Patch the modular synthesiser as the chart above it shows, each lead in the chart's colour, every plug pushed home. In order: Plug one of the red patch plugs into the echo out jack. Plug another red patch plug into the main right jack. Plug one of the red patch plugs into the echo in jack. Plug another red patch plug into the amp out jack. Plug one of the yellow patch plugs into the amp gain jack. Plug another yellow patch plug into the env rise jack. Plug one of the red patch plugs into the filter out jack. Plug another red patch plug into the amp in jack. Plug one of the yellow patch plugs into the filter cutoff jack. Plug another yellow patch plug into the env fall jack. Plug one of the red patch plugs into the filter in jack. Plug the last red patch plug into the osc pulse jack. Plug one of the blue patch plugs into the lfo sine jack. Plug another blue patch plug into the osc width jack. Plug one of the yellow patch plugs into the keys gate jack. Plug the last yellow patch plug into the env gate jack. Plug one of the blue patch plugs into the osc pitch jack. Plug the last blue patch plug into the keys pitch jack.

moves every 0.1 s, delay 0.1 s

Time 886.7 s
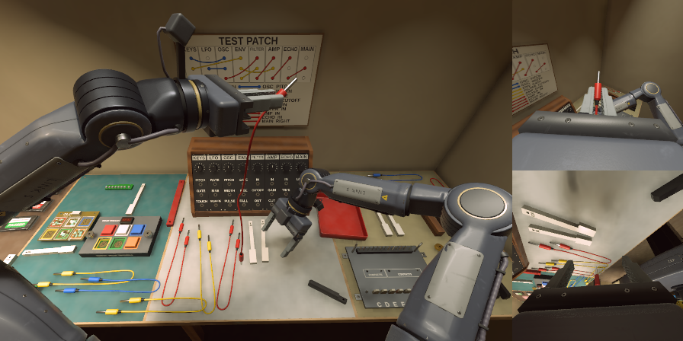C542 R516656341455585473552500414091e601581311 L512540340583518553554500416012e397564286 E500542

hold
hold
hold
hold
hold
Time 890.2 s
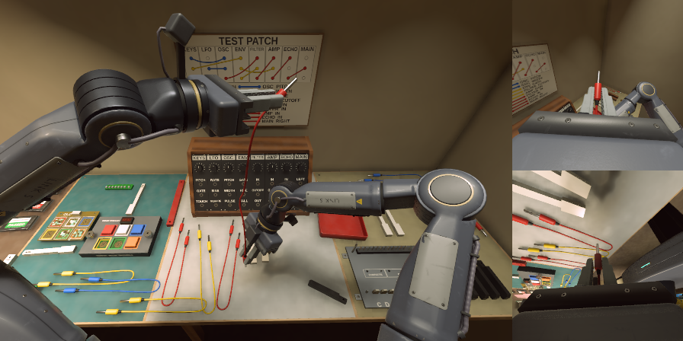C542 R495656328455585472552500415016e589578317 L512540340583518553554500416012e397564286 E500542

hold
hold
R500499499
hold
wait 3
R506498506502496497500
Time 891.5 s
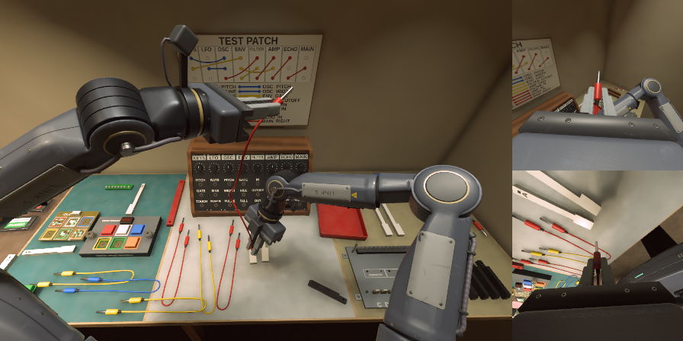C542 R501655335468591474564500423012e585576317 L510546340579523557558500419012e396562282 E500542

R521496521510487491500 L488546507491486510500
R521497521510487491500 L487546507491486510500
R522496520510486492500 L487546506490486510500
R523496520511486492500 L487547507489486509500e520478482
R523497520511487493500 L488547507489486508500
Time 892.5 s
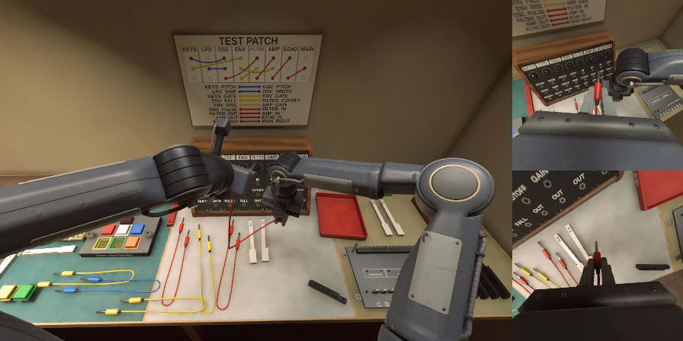C542 R524652358502600505593500463012e584568313 L497594349532566568590500457012e412544268 E500542

R525498521513487496500e516498490 L487546507487486505500e505513541
R526497522513486497500 L487545506487487504500e504515541
R526497522513486498500 L489539505489488503500
R526498523513487499500 L491530504491491502500
R524504525512488499500 L495517502495495501500
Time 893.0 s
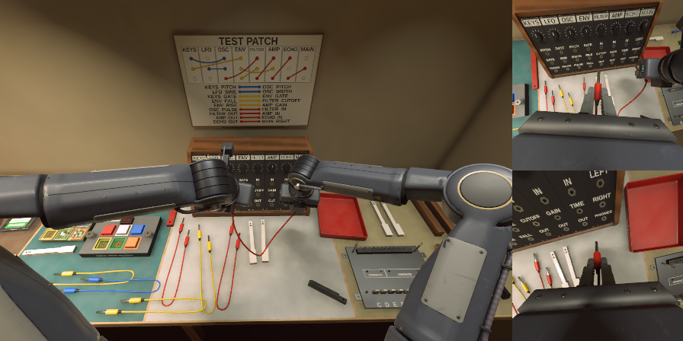C542 R537651370503596528599500487012e592567307 L490618353512582556598500480012e416550287 E500542

R519509527510490499500 L498505500
R511515526507494500500
R505517521
R501512512501499500500
hold
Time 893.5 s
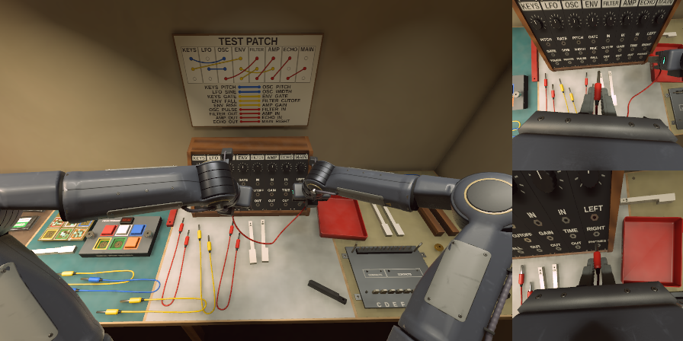C542 R545657383499591542600500502012e597572308 L489623353509585553599500484012e416551290 E500542

hold
hold
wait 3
R500500500
R500503504501500500500
R500505509
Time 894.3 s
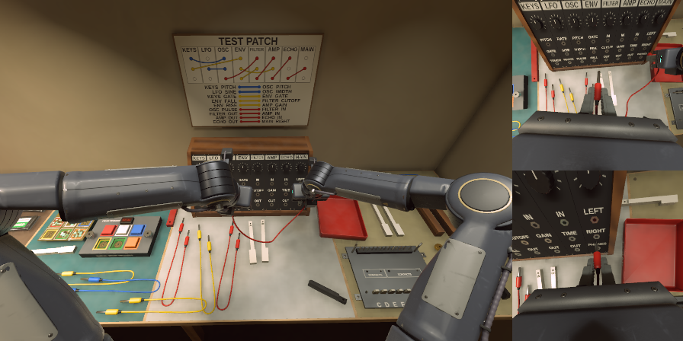C542 R545658384499591542600500502012e597573309 L489623353509585553599500484012e416551290 E500542

R500506511501501500500
R500505510
R500504506
hold
hold
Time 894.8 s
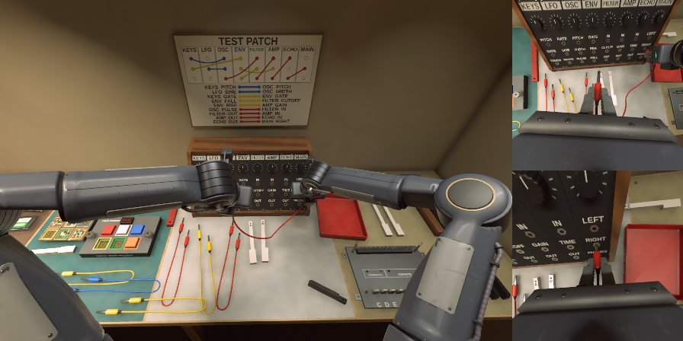C542 R545661389499590543600500501012e595576312 L489623353509585553599500484012e416551290 E500542

R500504507
R500508514
R500510519
R500512519
R500509514
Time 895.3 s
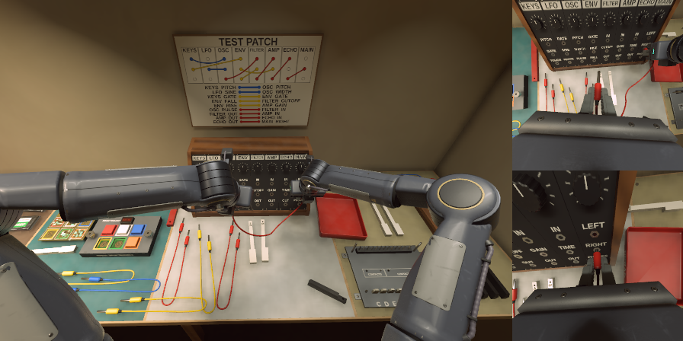C542 R545663393499591542600500501012e594579315 L489623354509585553599500484012e416551291 E500542

hold
R500504505
R500502501
R500501500
R500501500
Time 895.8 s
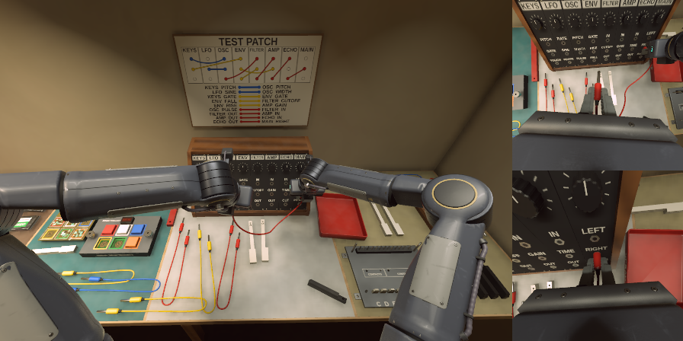C542 R545663394500591542600500501012e594580316 L489623354509585553599500484012e416552291 E500542

hold
hold
R500501501501499500512
hold
hold
R500501500501500500500
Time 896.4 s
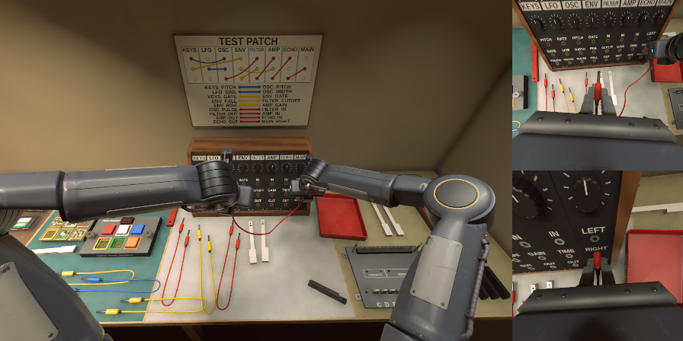C542 R545663394499590543600500502013e594580315 L489623354509585553599500484012e416551290 E500542

hold
hold
R499491495 L506501503499499500500
R500478489 L517505513497497500500
R504466482 L529509523494496501500
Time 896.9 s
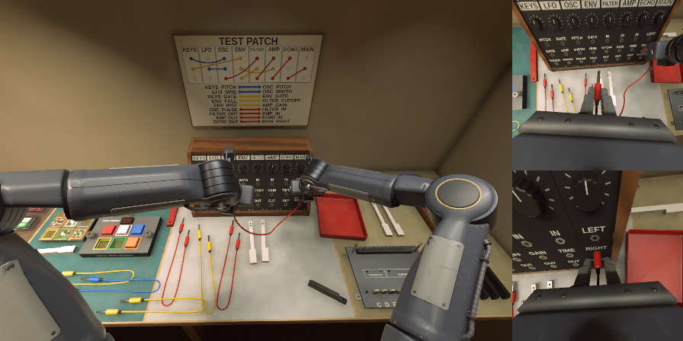C542 R545663393499590543600500502024e594579314 L490623354508585552599500484012e417552291 E500542

R511460475499499501500e515477472 L537512528493496501500
R521464471499497502500 L541513531492496501500
R532475470499494503500 L541512531493495501500
R539484470501493502500 L541512531493495501500
R542489471503494501500 L540512531493495500500
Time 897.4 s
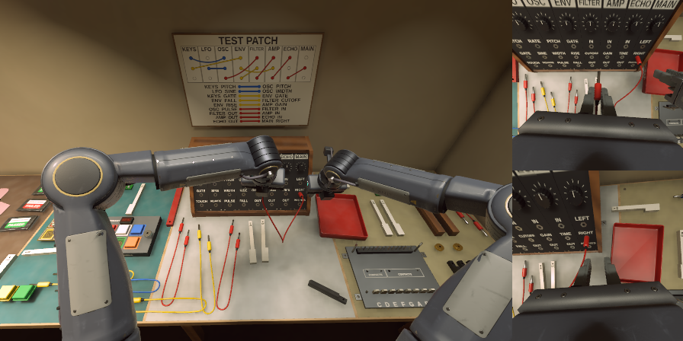C542 R555645380494590543600503507024e603567298 L510629370502592540600500493012e436563313 E500542

R543488470505495499500 L540515531492495500500
R542487469506497498500 L539518529493495500500
R541485468506498498500 L533528518494496500500
R539484468504497499500e506486448 L521539501497498499500
R535484470503496500500 L510548487499499499500
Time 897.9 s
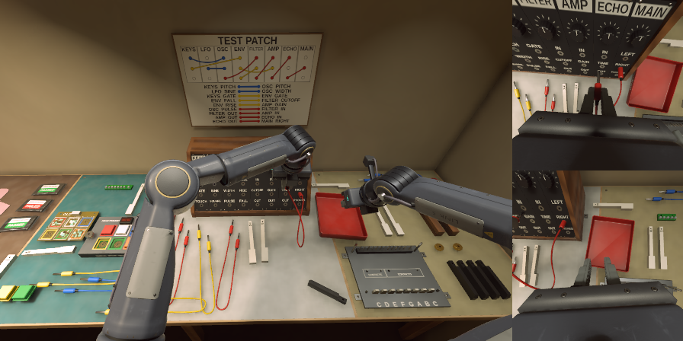C542 R577639364493586550599500514024e610557271 L530641383499596527600501501012e462579325 E500542

R529486475502496500500 L502549480e494517508
R520491483 L500545486
R510495492501499500500 L499536499
R502498498 L499524506
R499500499500500500500 L498511504
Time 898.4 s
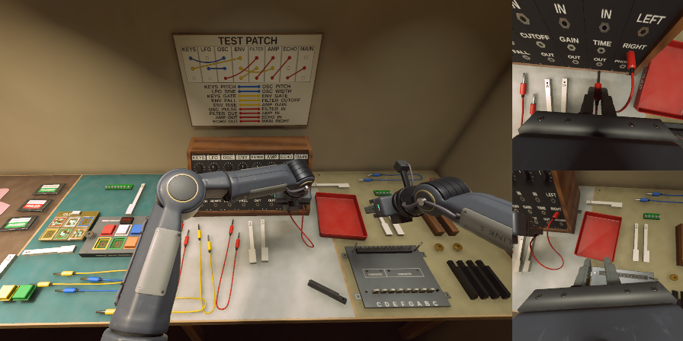C542 R588633355490584553598500519024e611555254 L531663379499596526600500502012e463589329 E500542

hold
hold
hold
hold
hold
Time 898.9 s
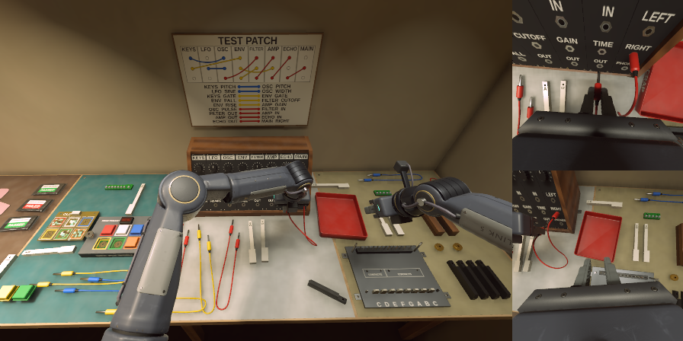C542 R588634355490585552598500519024e611555254 L531665380500596526600500502012e463590329 E500542

L499498500
hold
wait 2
L499501504
L499504509499500500500
L500505511
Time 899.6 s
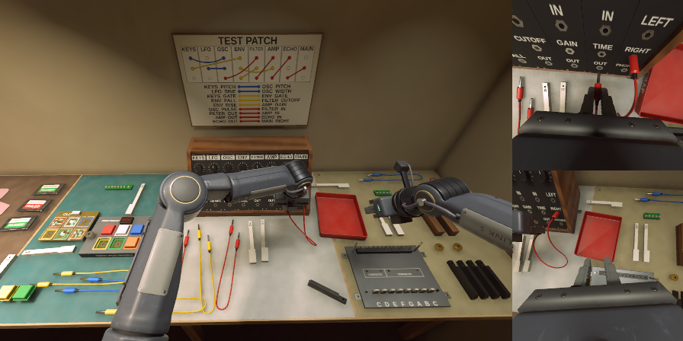C542 R588634355490585552598500519024e612555254 L531665381500596526600500502012e464591330 E500542

L500505509
L499502505
hold
hold
hold
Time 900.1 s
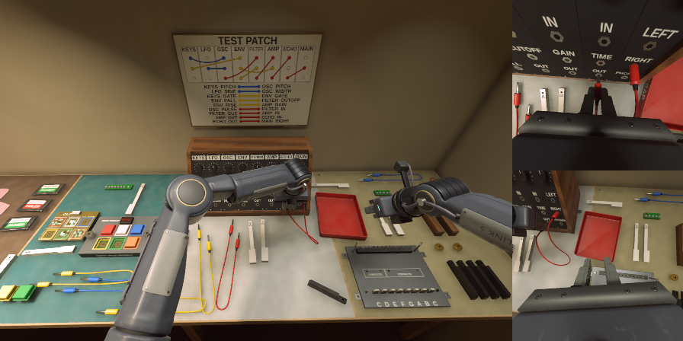C542 R588634355490585552598500519024e611555254 L531667384499597525600500502012e466594330 E500542

L499500501501500500500
L499503507
L499507513
R499499499 L499510518
L499510518
L498508515
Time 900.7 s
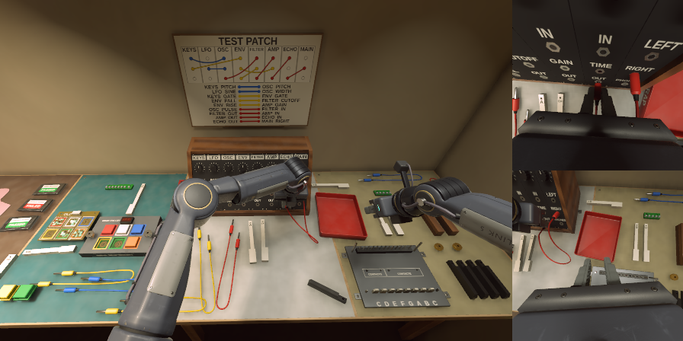C542 R588634356490584553598500519024e612555255 L531670389499597525600501502012e468597331 E500542

L498505510
L498503506
L498500502
L498500501
hold
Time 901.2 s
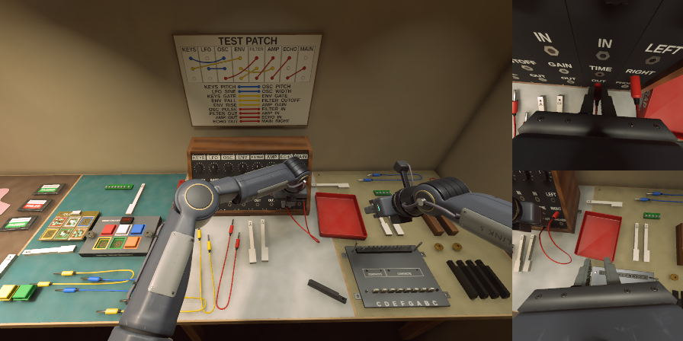C542 R588634356490585552598500519024e612555254 L531670389499597525600500502012e469598331 E500542

hold
L499500502501500500512
hold
hold
hold
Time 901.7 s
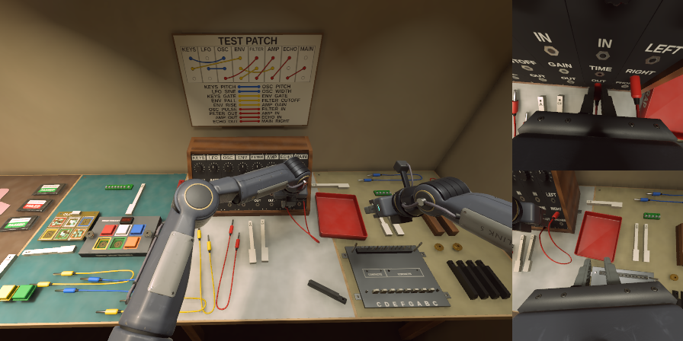C542 R588634355490585552598500519024e612555254 L531670389499597525600501502014e469598331 E500542

L499500499
hold
R496499499 L498495498
R483502499501502500500 L499482495
R468505499503504500500 L499465490500500499500
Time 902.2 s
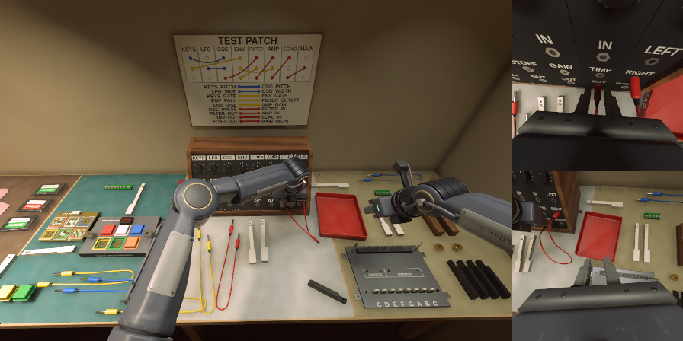C542 R587634355490584553598500519024e611555254 L531669389499597526600501502024e468597330 E500542

R456507499504505501500 L495453485499501497500
R451509499503506501500 L488450482497502496500
R448510500502506502500 L475458481494504494500
R446510500502507502500e492502535 L462469479493506492500
R444512499501507503500e499510542 L451479479492509491500
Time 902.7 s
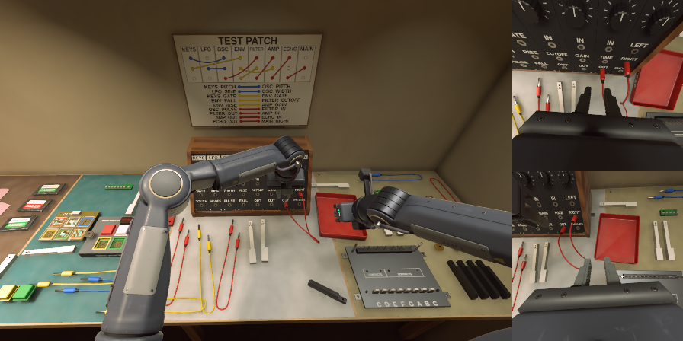C542 R567638356494582557599500510024e600547264 L527649382505597522600495499024e457584328 E500542

R445512499501507503500e499516549 L447485479491511492500
R448512499501507503500e495519552 L447489480492513495500
R447513499501507503500 L445490479495514498500
R447513499502507502500 L444491480498513500500
R448514499503507501500 L443491481501511502500e455493475
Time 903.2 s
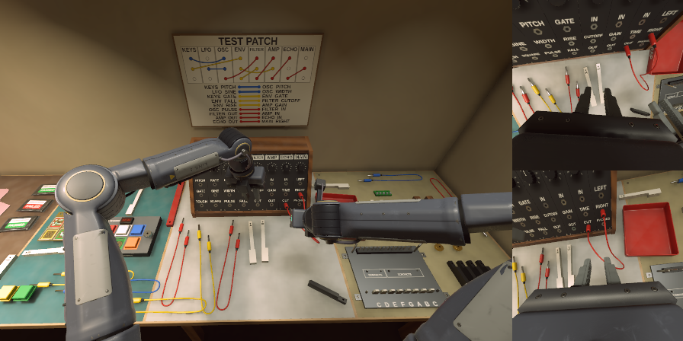C542 R537646356498581559600505497024e598555288 L498640371519598507596483478024e426580321 E500542

R448515498505506500500 L442492483505508504500e456490469
R449515498506506499500 L443492484509505504500
R449515498506507498500 L443493484513500504500
R449515498507507497503e438527540 L444494485515495503500
R451516498508506496500 L445495487515491501500
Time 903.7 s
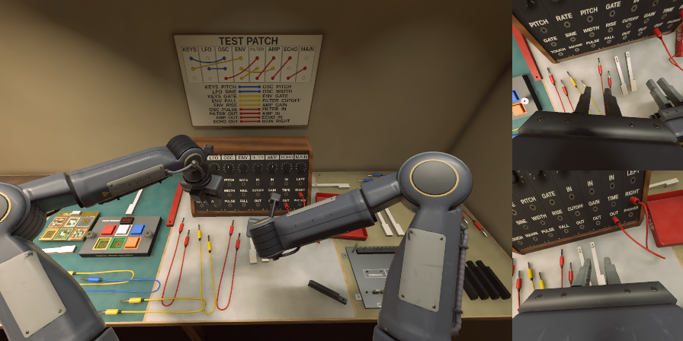C542 R510654355507575566599504485024e575567315 L468637362514597520595493469024e404572302 E500542

R451517498509506496500 L446495488516489500500
R451517499509506496500 L445495487515489500500e483480438
R453518499508506496500 L445495487513491500500e488485441
R459524505506505497500 L445496488510494500500e489492446
R467529511504504499500 L446496489507498500500
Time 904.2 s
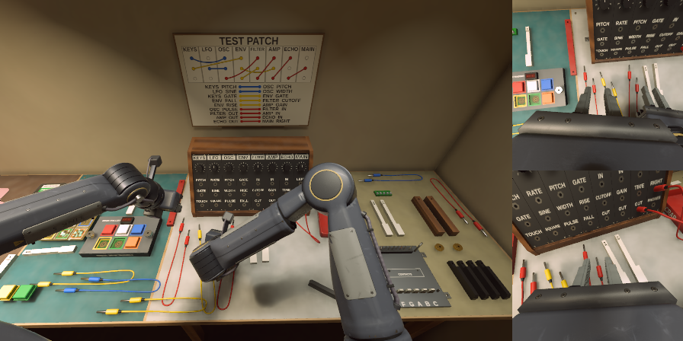C542 R485664356520563575597500475027e540581326 L439634357508588547599500484024e393560270 E500542

R483529516502503500500 L453497490504500500500
R495526517 L461497492503501499500
R501515511 L479498495
R502505504
L500499499
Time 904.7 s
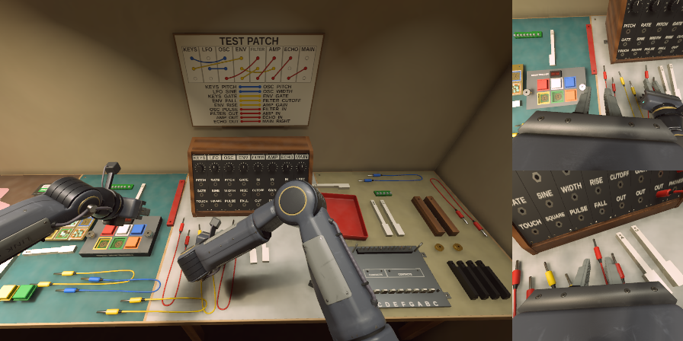C542 R478676362523561576596499471027e527594327 L421633353509585552599499484024e388563252 E500542

hold
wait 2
L502499499
R502499499 L503500499
hold
hold
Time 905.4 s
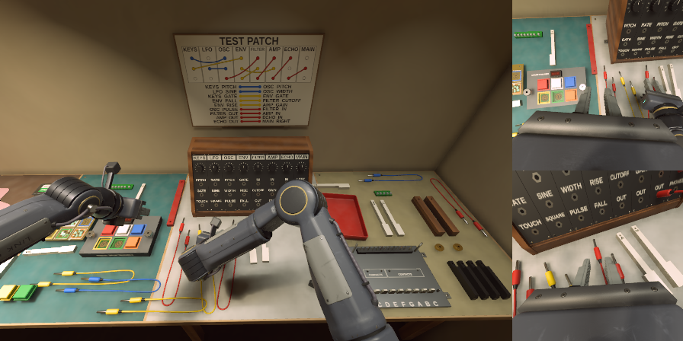C542 R478676362523561576596500471027e528594327 L421633353509585552599499484024e388563252 E500542

hold
R504506510500499500500
R507513520500498500500
R508516521
R506513516
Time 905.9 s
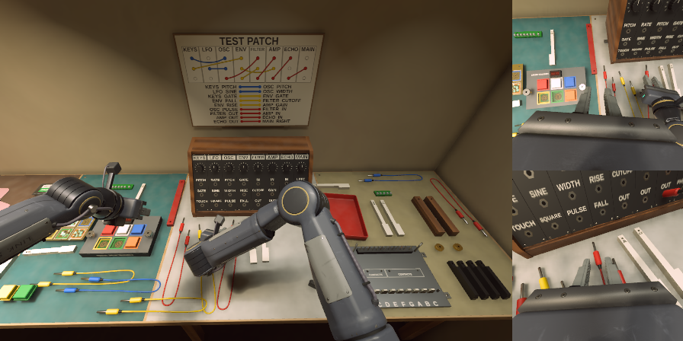C542 R480680368522561576596500473027e529596328 L421633353509585552599499484024e387563252 E500542

R504508508
hold
hold
R500499499501500500473
hold
hold
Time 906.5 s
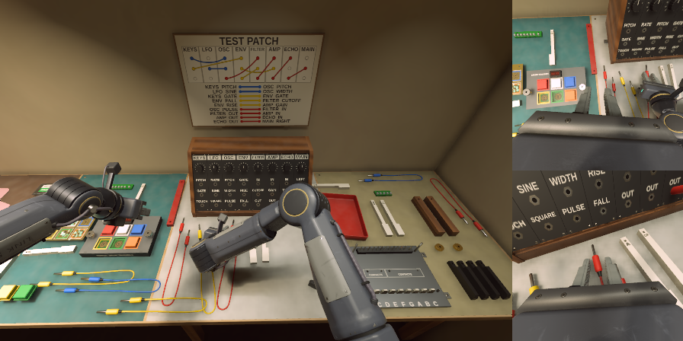C542 R481683371522561576596500473027e530598329 L421633353509585552599499484024e387563252 E500542

hold
hold
hold
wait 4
R501483498
R500466497500498500500
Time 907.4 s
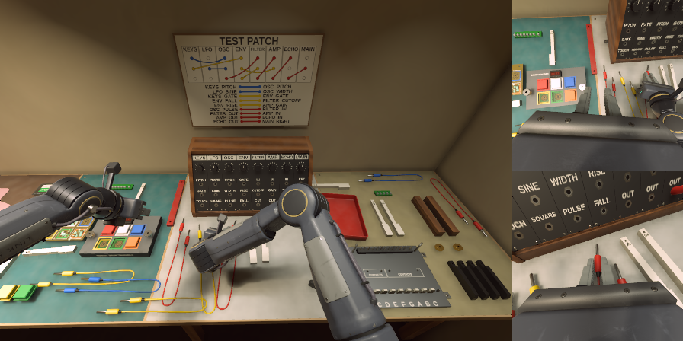C542 R481683371522561576596500473012e530599329 L421633353509585552599499484024e387563252 E500542

R499452499500495501500
R499448501500491501500
R498445504498488501500
R497445505495487501500
R496443504493486501500e536468489
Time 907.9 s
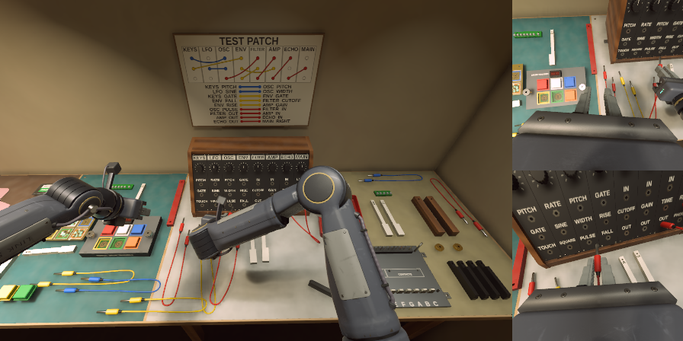C542 R480660372512562578599500485012e539582326 L421633353509585552599499484024e387563252 E500542

R496445502493486501500e535473488
R498444503494485501500e533475486
R499443505496485501500e530478485
R500443506498485500500e527481486
R501443506500486500500e524485486
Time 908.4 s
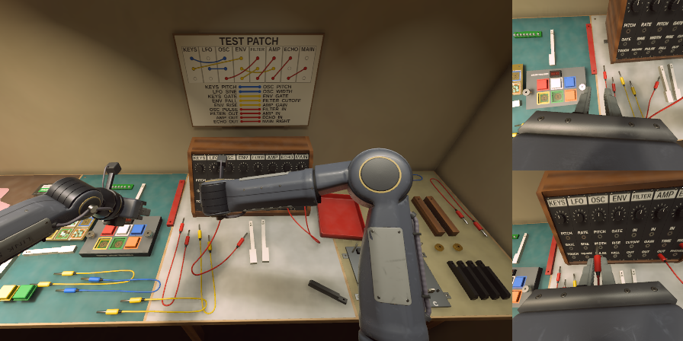C542 R478631374492570571599502510012e557567319 L421633353509585552599499484024e387563252 E500542

R502442507503486501500
R502441507505486501500
R502441506508487502500
R502440505510487503500
R502439504511488504500
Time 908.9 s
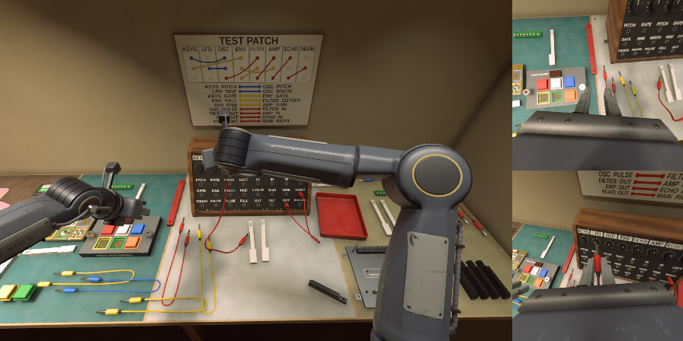C542 R478601378473566570594501535012e568559311 L421633353509585552599499484024e387563252 E500542

R502441503511489504500e516495491 L503499498500499501500
R501442502511489505500 L509502497496496501500
R502447501510490505500 L517505496492492501500
R503462501507493504500 L524507495489488501500
R503474501505496503500 L526507494488486501503
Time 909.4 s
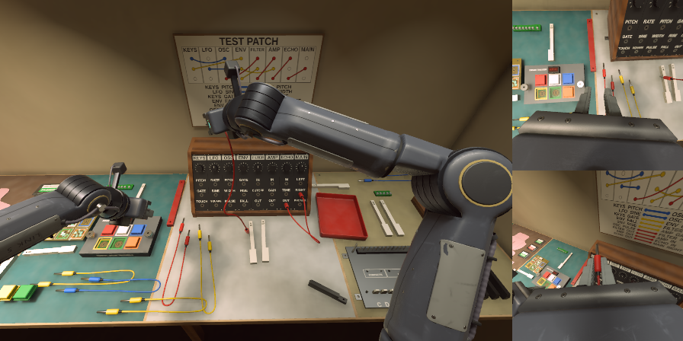C542 R479571380454549574585500553012e576557306 L424635352505588547599499490024e390560256 E500542

R503483501503498503500 L527508494487485500500
R502485500503498502500 L527508494486485499506
R501485499503498502500 L528509494486485498500
R500483498503497502500 L528509494487485498504
R499472496504495503500 L528508494487486497500
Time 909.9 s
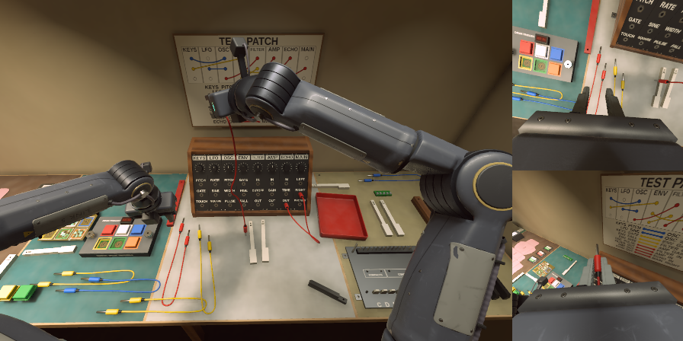C542 R479561380448542574582500558012e578556304 L438640350496597525599500517030e397558274 E500542

R499460493506493505500 L528508493487486496506e506515535
R501458484508490507500 L528509494487485496500e506517533
R503467476509489507500 L527509494488485495506
R506479471508489507500 L528508494488486494500
R506488469506488506500 L528508494488486494508
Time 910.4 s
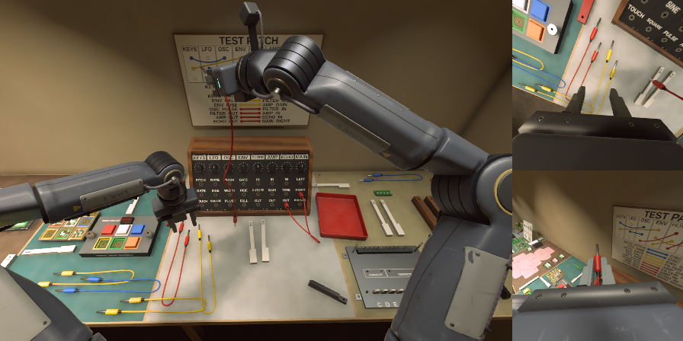C542 R479545376436531571574500567012e583556302 L450644347498600504592500540046e400565291 E500542

R507494468504488505500 L528509494488485493500
R507496468503489504500e524515500 L527509494489485492509
R507498468502491503500e521514499 L527508494490486491500
R508499469502493502500e519509494 L528509495490485491510
R508499471501496501500 L528509494491485491500
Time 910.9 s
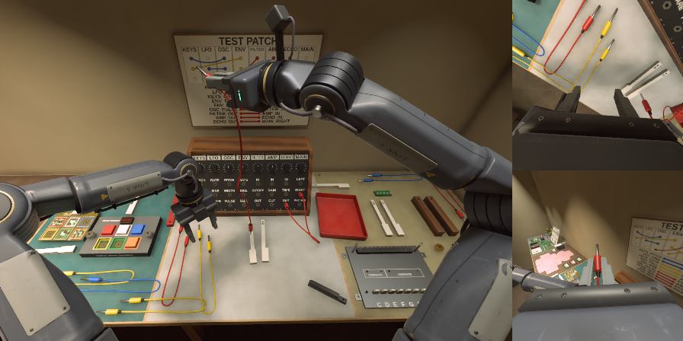C542 R482541359420518558558500581012e596562299 L466649344515597483576500565063e403572302 E500542

R508499472 L528508494491486490511
R509500473 L527508494491486489500
R509500474 L527508495492485489508
R507500478 L523507496494487491500
R506500481 L519506496495490492500e494515504
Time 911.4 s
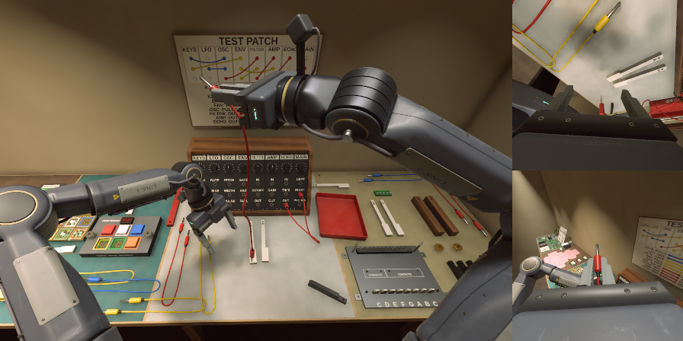C542 R487541345418516555556499583012e604561291 L480654342537589474557500582092e403579307 E500542

R503500489 L510503497498494495500
R501499495
L501499499
hold
hold
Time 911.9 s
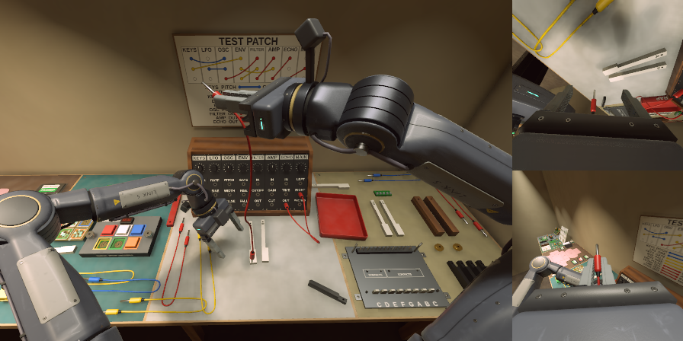C542 R488541340418516555556499583012e606561288 L485656341546585474548500588092e401583308 E500542

hold
hold
hold
hold
hold
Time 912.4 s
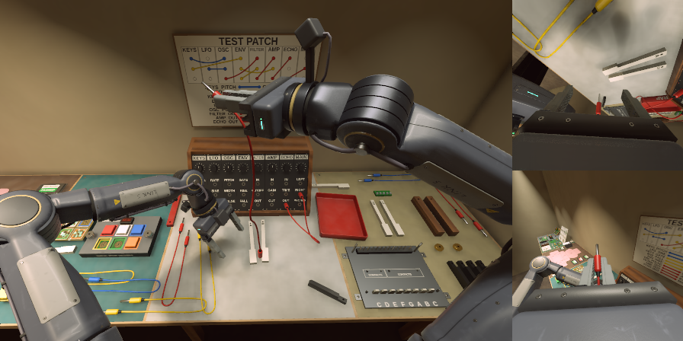C542 R488541341418516555556499583012e606561288 L485656341546585475548500588092e401583308 E500542

hold
hold
hold
hold
L514500492500500500506
